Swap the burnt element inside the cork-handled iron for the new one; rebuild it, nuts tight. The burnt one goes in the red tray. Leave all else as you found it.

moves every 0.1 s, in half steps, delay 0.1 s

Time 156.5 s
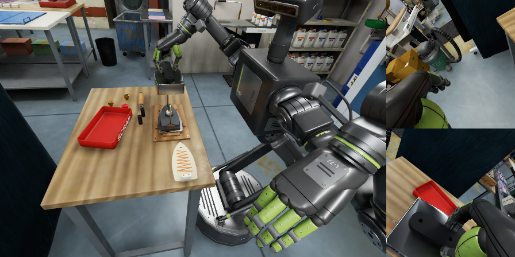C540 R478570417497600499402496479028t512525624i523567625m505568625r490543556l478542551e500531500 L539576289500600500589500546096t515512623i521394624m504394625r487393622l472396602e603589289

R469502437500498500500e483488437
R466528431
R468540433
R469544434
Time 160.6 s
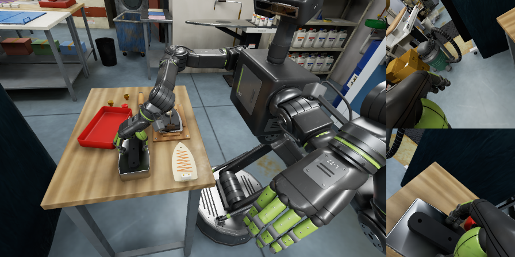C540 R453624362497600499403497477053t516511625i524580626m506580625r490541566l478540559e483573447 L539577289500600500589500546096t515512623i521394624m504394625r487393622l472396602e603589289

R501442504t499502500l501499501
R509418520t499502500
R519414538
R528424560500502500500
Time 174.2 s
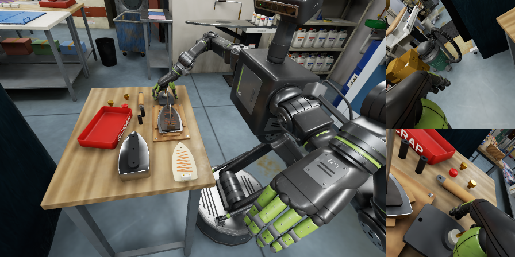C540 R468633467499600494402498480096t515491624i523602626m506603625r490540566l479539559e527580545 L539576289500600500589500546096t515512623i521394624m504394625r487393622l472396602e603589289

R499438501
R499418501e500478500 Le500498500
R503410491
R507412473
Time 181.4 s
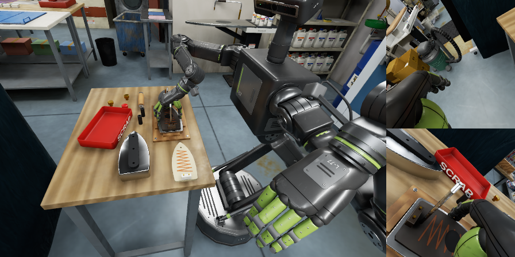C540 R479628418499600497402499480081t514499625i524593626m506598625r490542556l478541551e483575500 L539577289500600500589500546096t515512623i521394624m504394625r487393622l472396602e603589289

R501478501t504535497i498480500m500488499r500501499l500501500
R500484500
hold
hold
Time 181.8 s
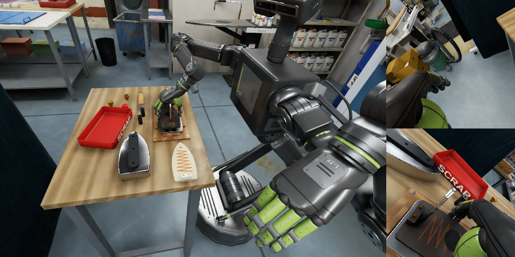C540 R479625418499600497402498480078t515501625i523594625m506593625r490543556l478542551e484574499 L539576289500600500589500546096t515512623i521394624m504394625r487393622l472396602e603589289

R500486503
R501472504
R501456504
R500442503t501535497
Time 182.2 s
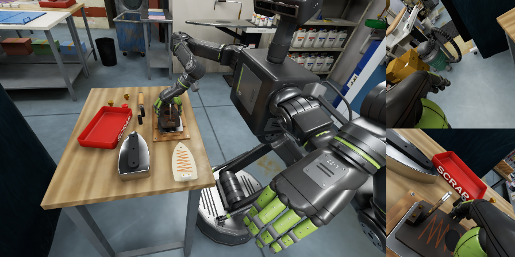C540 R479622418499600497402498480078t515501625i524595625m506593625r490543556l478542551e484571500 L539577289500600500589500546096t515512623i521394624m504394625r487393622l472396602e603589289

R500436503
R500434503
R500434503
R500432503
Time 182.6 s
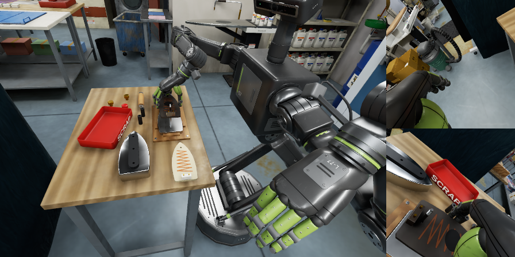C540 R479608418499600497402498480078t514501625i524595625m506594625r490543556l478542551e485563500 L539577289500600500589500546096t515512623i521394624m504394625r487393622l472396602e603589289

R500432503
R499432501
R486434497500502500500
R469444492500504500500
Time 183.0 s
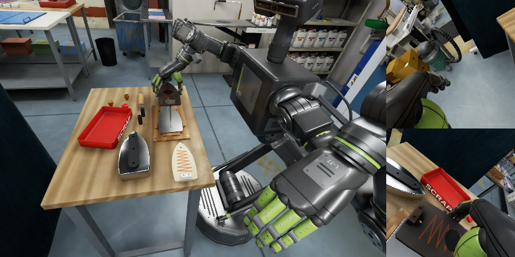C540 R478594418499600497402498480078t514501625i524595625m506594625r490543556l478542551e487556500 L539577289500600500589500546096t515512623i521394624m504394625r487393622l472396602e603589289

R447478485500506500500
R430512480500508500500
R426532479500508500500
R428538480500508500500
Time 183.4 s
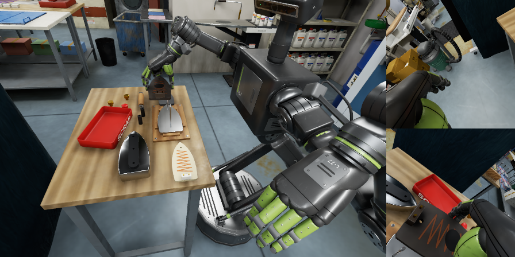C540 R466591414499600498401499485078t514501625i524595625m506594625r490543556l478542551e485557495 L539577289500600500589500546096t515512623i521394624m504394625r487393622l472396602e603589289

R428540480499508501500
R429540481499508501500
R430540480499508501500
R429540479499508501500
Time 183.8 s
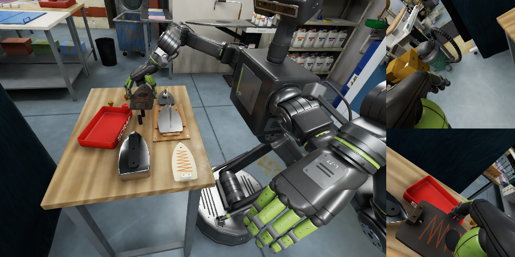C540 R450600409500600498400499490078t514501625i524595625m506594625r490543556l478542551e482563489 L539577289500600500589500546096t515512623i521394624m504394625r487393622l472396602e603589289

R429538479499508501500
R429540479499508501500
R430538480499508501500
R430538480499508501500
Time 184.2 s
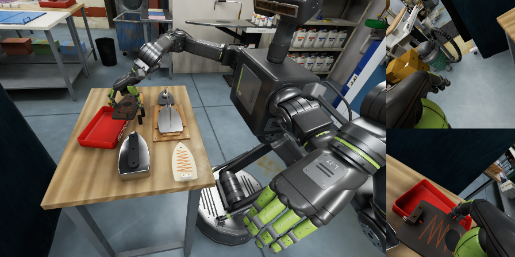C540 R435609404500600498400500497078t514501625i524595625m506594625r490543556l478542551e480568480 L539577288500600500589500546096t515512623i521394624m504394625r487393622l472396602e603589289

R432536481499508501500
R436534483500508503500
R449528487500506503500
R462520488499504501500
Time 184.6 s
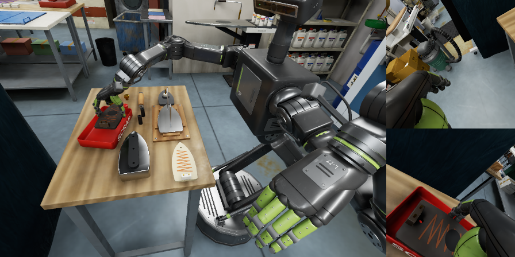C540 R420618400500600498400500502078t514501625i524595625m506594625r490543556l478542551e479572470 L539577288500600500589500546096t515512623i521394624m504394625r487393622l472396602e603589289

R480508495
hold
R501496501
Ri499479500m500487499
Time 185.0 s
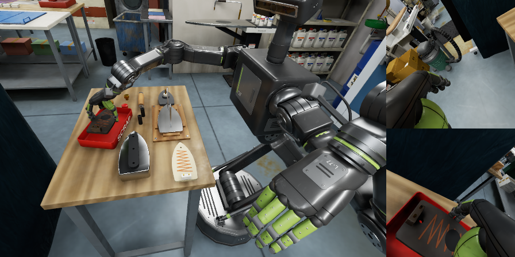C540 R416620398500600497400500503078t514501625i524595625m506594625r490543556l478542551e479573467 L539577289500600500589500546096t515512623i521394624m504394625r487393622l472396602e603589289

R501500501
R500514503500504500500t501534497
R500530503
R501538504497502500500
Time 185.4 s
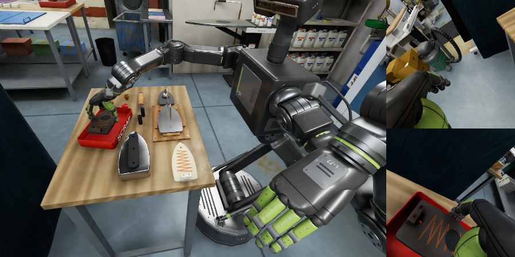C540 R416623398499600498400500505078t514501625i524594625m506594625r490543556l478542551e479575467 L539577288500600500589500546096t515512623i521394624m504394625r487393622l472396602e603589289

R501538504497502500500
R501532504
R501526501
R501520501t504534498m499487499
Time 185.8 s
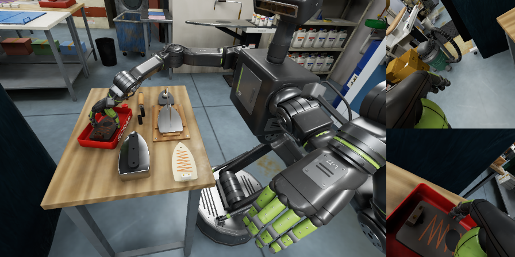C540 R416631399499600497400500506078t513501625i524594625m506594625r490543556l478542551e479579467 L539577289500600500589500546096t515512623i521394624m504394625r487393622l472396602e603589289

R501512501
R501504501
hold
hold
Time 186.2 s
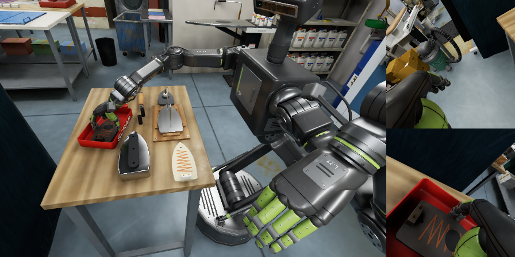C540 R416634398499600496400499506078t514501625i524594625m506593625r490543556l478542551e479580467 L539577289500600500589500546096t515512623i521394624m504394625r487393622l472396602e603589289

hold
hold
R503498503
R504498504
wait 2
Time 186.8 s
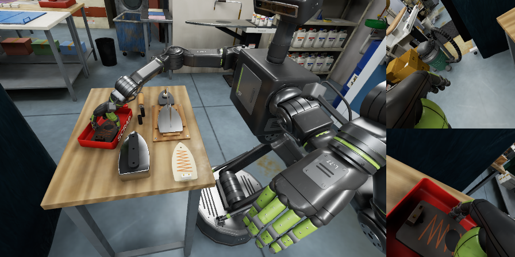C540 R416634398499600497400499506078t514501625i524594625m506593625r490543556l478542551e479580467 L539577288500600500589500546096t515512623i521394624m504394625r487393622l472396602e603589289

hold
R501500501t501518501i499490501m500494500
Rt500499500i500499500m500499500
Rt500498500i500502500m500502500
Rt500498500i500503500m500503500
hold
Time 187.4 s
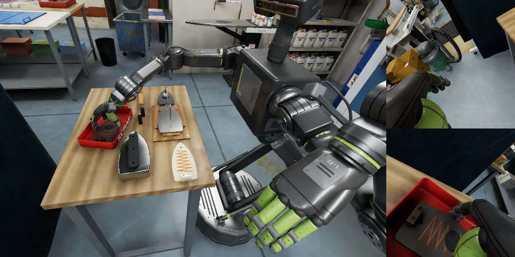C540 R416634398499600497400499506083t514497625i524596625m506594625r490543556l478542551e479580467 L539577289500600500589500546096t515512623i521394624m504394625r487393622l472396602e603589289

hold
Rm500502500
hold
Rm500503501
hold
Rt500501500
R500486503
R500462503
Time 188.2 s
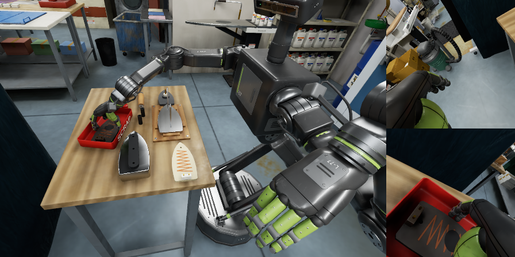C540 R416633398499600497400499506085t514498625i524597625m506598626r490543556l478542551e479579467 L539577289500600500589500546096t515512623i521394624m504394625r487393622l472396602e603589289

R501432501i500501500r500499502l501499502
R504410501t501499500r500499503l500499503
R523412494500498500500t501498500r500498507l501498505
R551432479501496499500r500500505l500499503
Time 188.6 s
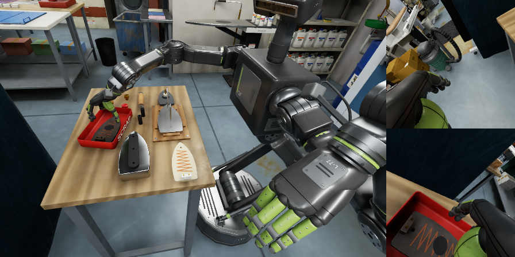C540 R418617398499600497400499506087t514497625i524598625m506598626r490541560l478541554e479571468 L539577289500600500589500546096t515512623i521394624m504394625r487393622l472396602e603589289

R573458468501494499500i500499500r500500503l501498503
R586484463501492501500r500500502l501499503
R591500460501492501500r500500502
R591508460500492500500r500500502
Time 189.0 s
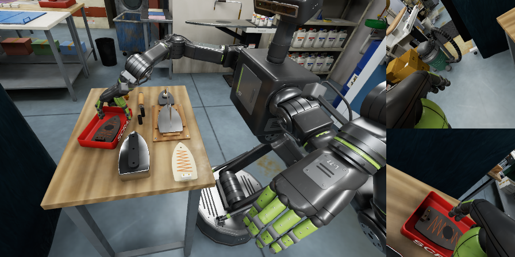C540 R435612390499600498400499500087t515496625i524597625m506598626r490541564l479539558e479567467 L539577288500600500589500546096t515512623i521394624m504394625r487393622l472396602e603589289

R591508460501492499500r500500502l500500501
R591508460501492499500l500500501
R591508460500492500500r500499501
R591508460500492500500
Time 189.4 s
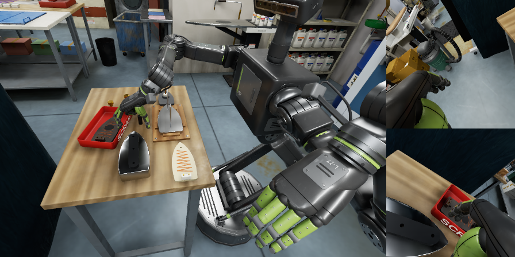C540 R455614381499600498400498494087t515496625i524597625m506598626r490541566l479539559e480567462 L539577288500600500589500546096t515512623i521394624m504394625r487393622l472396602e603589289

R591508460501492499500
R593508459503492500500
R593508459501492501500
R593508459500492500500
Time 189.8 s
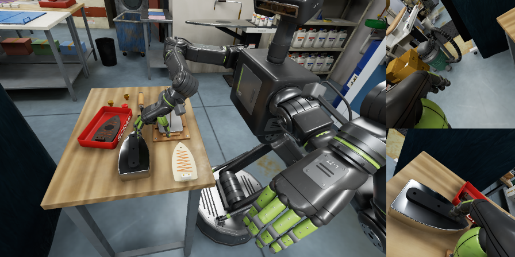C540 R475616372498600499401498488087t515496625i524597625m506598626r490540566l479539559e482566451 L539577288500600500589500546096t515512623i521394624m504394625r487393622l472396602e603589289

R590510462500492500500
R591514460500492500500
R579520465500492500500
R563530472501494499500e520524450
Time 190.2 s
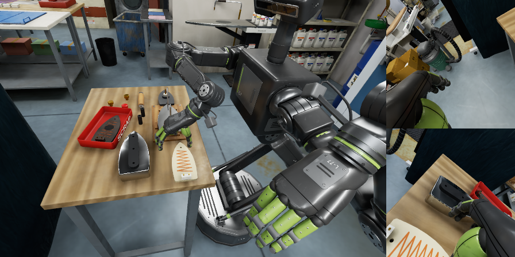C540 R494620363498600499402498482087t515496625i524597625m506598626r490540566l479539559e487567438 L539577288500600500589500546096t515512623i521394624m504394625r487393622l472396602e603589289

R539528485501496499500
R517514494500498500500
R501502501
hold
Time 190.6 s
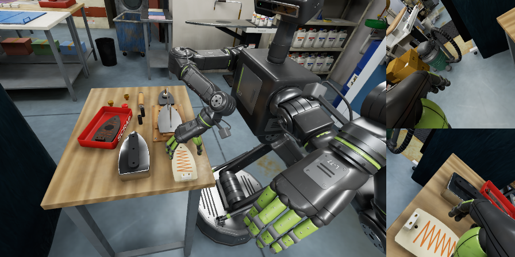C540 R499624361498600500402498481087t515496625i524597625m506598626r490540566l479539559e488570434 L539577289500600500589500546096t515512623i521394624m504394625r487393622l472396602e603589289

hold
hold
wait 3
R494518503t500498500i500502500m500501500
R490536504
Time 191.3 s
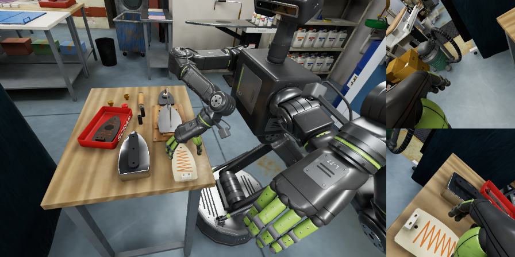C540 R499624361498600500402498481087t515496625i524597625m506598626r490540566l479539559e488571434 L539577289500600500589500546096t515512623i521394624m504394625r487393622l472396602e603589289

R492538503
R497530503e500532497
R501524501e499536496
R500518503e500530500
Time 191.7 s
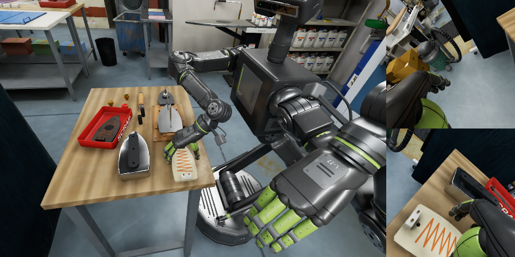C540 R498632361498600500402498481090t515494625i524599625m506599626r490540566l479539559e488577435 L539577289500600500589500546096t515512623i521394624m504394625r487393622l472396602e603589289

R500514503e501522499
R500512503
hold
R501506501t501501500m501501500
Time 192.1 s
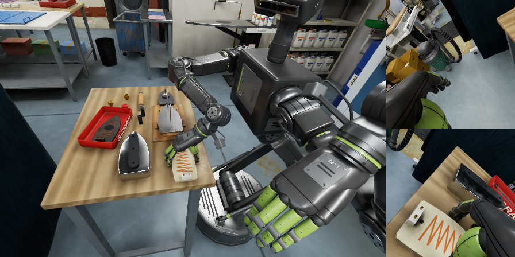C540 R498635361498600499402498481091t514493625i524599625m506598625r490540566l479539559e488580435 L539576289500600500589500546096t515512623i521394624m504394625r487393622l472396602e603589289

hold
Rm501501500
Rt501506500i500494500m501494500
Rt501513500i500487500m500488500
Ri500488500m500488500
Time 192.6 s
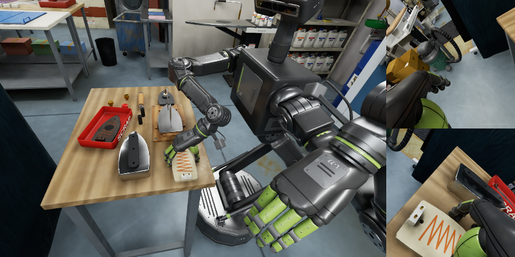C540 R498635361498600500402498481088t514494624i524595625m506597625r490540566l479539559e488580435 L539577289500600500589500546096t515512623i521394624m504394625r487393622l472396602e603589289

Ri500502500m500489500
Rt501515502i499494501m500497500r500500499l500500499
Rt501528501i498485501m500490500r500500497l501500497
Rt502539498i498479500m500485499
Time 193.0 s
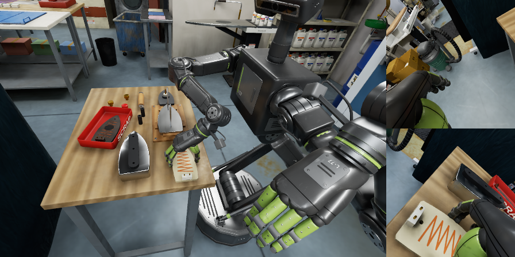C540 R498635361498600499402498481080t514497624i524592626m506592625r490540565l479539558e488580435 L539576289500600500589500546096t515512623i521394624m504394625r487393622l472396602e603589289

Rr500500497l501501497
Rt503539497i499480499m500484498r500500497
Rr500500497l500500498
R499506504r500500497l500500498
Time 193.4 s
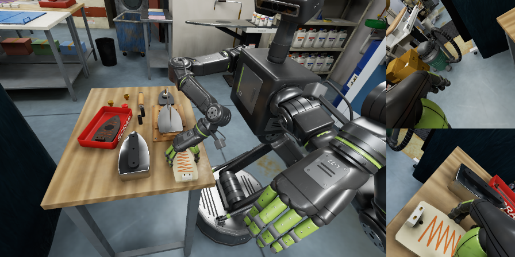C540 R498635361499600499402498481078t514498624i524592625m506591625r490540560l479540554e488580435 L539576289500600500589500546096t515512623i521394624m504394625r487393622l472396602e603589289

hold
Rr500501497l500501498
hold
hold
Rr500501499l500501499
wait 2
R500502503r499501499
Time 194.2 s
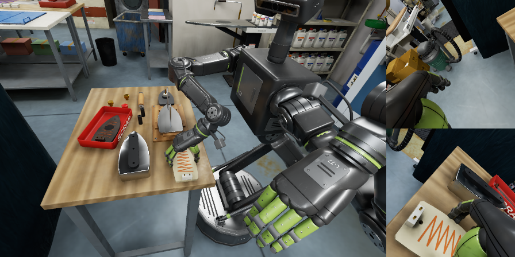C540 R498635361498600500402498481078t514498624i524592625m507591625r490542556l478542551e488580435 L539577289500600500589500546096t515512623i521394624m504394625r487393622l472396602e603589289

R500500503
R500498503
hold
R500492503
R500486503
R500482503
R500480503
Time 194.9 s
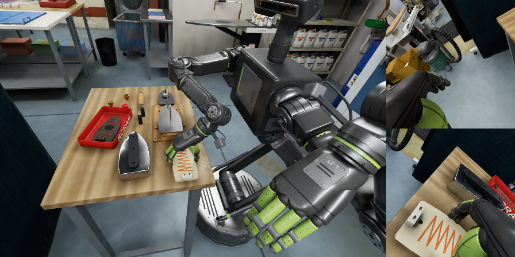C540 R498633361498600500402498481078t515498624i524592625m506591625r490542556l478542551e488579435 L539577289500600500589500546096t515512623i521394624m504394625r487393622l472396602e603589289

R500484500
hold
hold
R500496503
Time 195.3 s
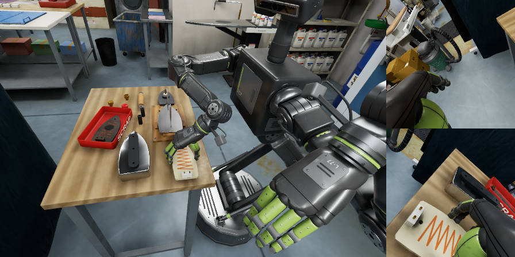C540 R498631361498600500402498481078t515498624i524592625m506591625r490542556l478542551e488578435 L539577288500600500589500546096t515512623i521394624m504394625r487393622l472396602e603589289

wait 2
R500474503
R500448503
R500426503e506438497
R501416501e511406500
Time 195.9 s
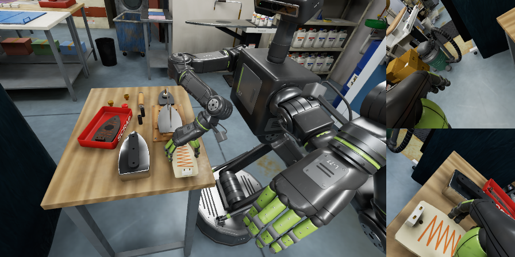C540 R498624361498600500402498481078t515498624i524592625m506591625r490542556l478542551e488571435 L539577288500600500589500546096t515512623i521394624m504394625r487393622l472396602e603589289

R503408503e517396505
R500408508e521398512
R493414524e516412529
R487424543499500499500e509422548
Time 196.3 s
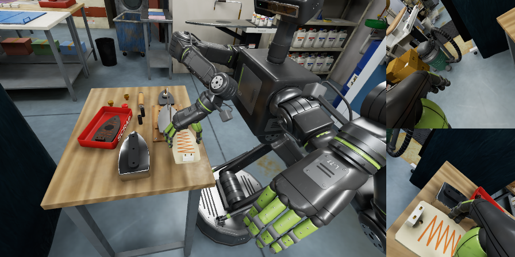C540 R497606362498600500402498481078t515498624i524592625m506591625r490542556l478542551e491549439 L539577288500600500589500546096t515512623i521394624m504394625r487393622l472396602e603589289

R481438563e503436566
R477450575t501538497r500501499l500500499e494458575
R476460580500500497500
R473462580
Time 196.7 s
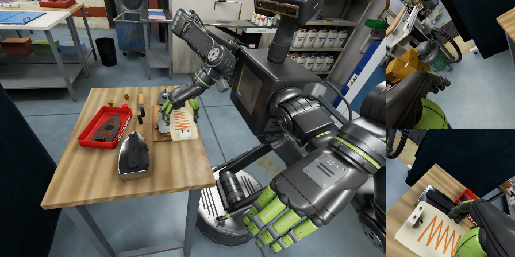C540 R493593375498600499402498481078t514498624i524592625m506591625r490543556l478542551e490540456 L539576289500600500589500546096t515512623i521394624m504394625r487393622l472396602e603589289

R473466580
R475464581
R475464581
R476464580
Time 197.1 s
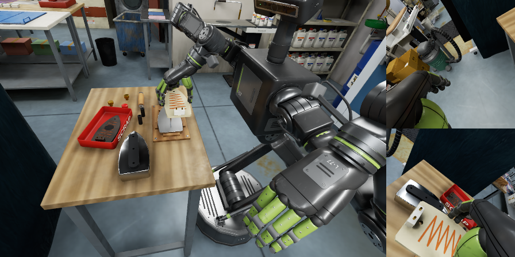C540 R487586393499600499402499481078t514499624i524592625m506591625r490543555l478542550e489539475 L539577289500600500589500546096t515512623i521394624m504394625r487393622l472396602e603589289

R476466580501500499500
R475470581
R475484581
R477508575
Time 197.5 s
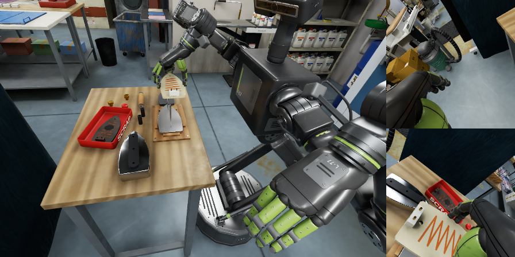C540 R481579410500600499402500481078t514499624i524592625m506591625r490543555l478542550e491541493 L539577289500600500589500546096t515512623i521394624m504394625r487393622l472396602e603589289

R485544550t503538498i498479500
R493570521
R499572504
R500558500e492520500
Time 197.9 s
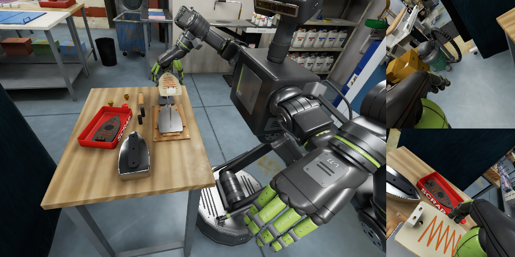C540 R478590419500600500402500481078t514498624i524592626m506591625r490543555l478542550e489549500 L539576289500600500589500546096t515512623i521394624m504394625r487393622l472396602e603589289

R501532501499500499500
hold
hold
hold
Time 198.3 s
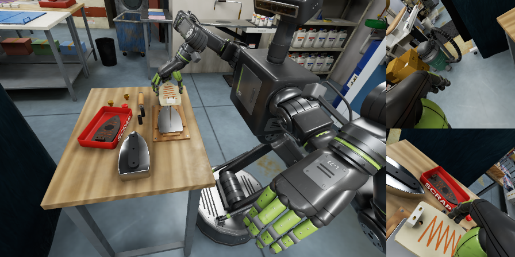C540 R479596418500600499402500481078t514498624i524592626m506591625r490543555l478542550e489550500 L539577289500600500589500546096t515512623i521394624m504394625r487393622l472396602e603589289

R499502499
R497506497499500501500
R499508499t504538497
R500508503
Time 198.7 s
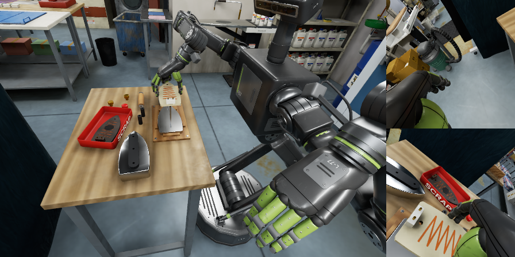C540 R478597418500600499402500481078t514498624i524592626m506591625r490543555l478542550e489551500 L539577288500600500589500546096t515512623i521394624m504394625r487393622l472396602e603589289

R500508503
R500506503
hold
hold
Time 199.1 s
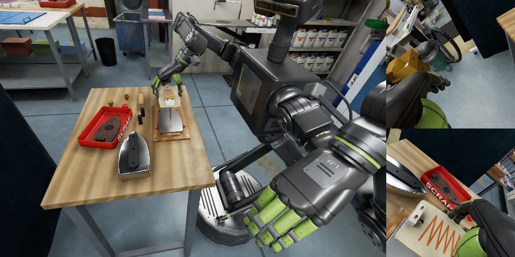C540 R478599418500600499402500481078t515499624i524592626m506591625r490543555l478542550e488552500 L539576289500600500589500546096t515512623i521394624m504394625r487393622l472396602e603589289

hold
R501486501
R501476501
R501478501
hold
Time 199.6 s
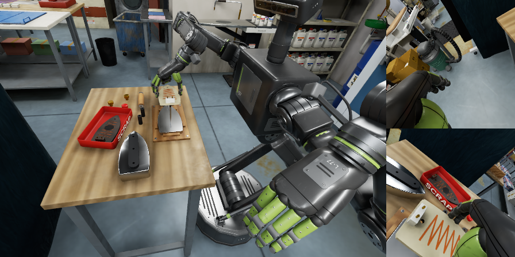C540 R478596418500600498402500481052t516515625i523581626m506583624r490543555l478542550e489550500 L539577289500600500589500546096t515512623i521394624m504394625r487393622l472396602e603589289

R500500503t498486501i501507500m500503502r500497511l501497509
Rt498476502i502512500m500508502
Rl501499507
Rr500500502
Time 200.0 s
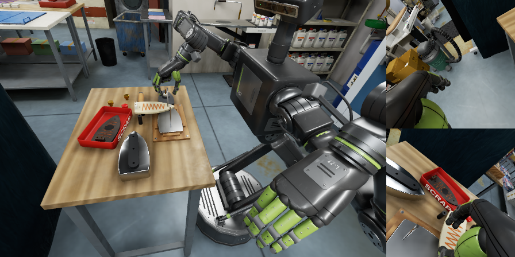C540 R478596418500600499402500481053t515514624i524582626m506582625r490540565l479538559e489550500 L539577289500600500589500546096t515512623i521394624m504394625r487393622l472396602e603589289

hold
Rm500501500
hold
hold
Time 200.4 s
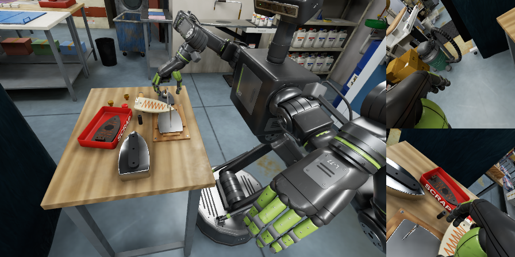C540 R478596418500600499402500481059t515510624i524584625m506584625r490540566l479539560e489550500 L539577289500600500589500546096t515512623i521394624m504394625r487393622l472396602e603589289

hold
hold
R492498509499520501500t500490500i500510500m500510500
R482496519499544504500t500481500i500519500m500519500
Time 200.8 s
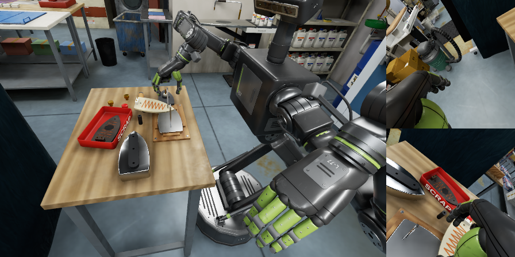C540 R478596418500600499402500483061t515509624i524584626m506585625r490540566l479539560e489550499 L539577289500600500589500546096t515512623i521394624m504394625r487393622l472396602e603589289

R474494524499564507500e499470466
R468494527497578509500e513440455
R464494532500588508500e526418444
R462494533502590510500e536412434
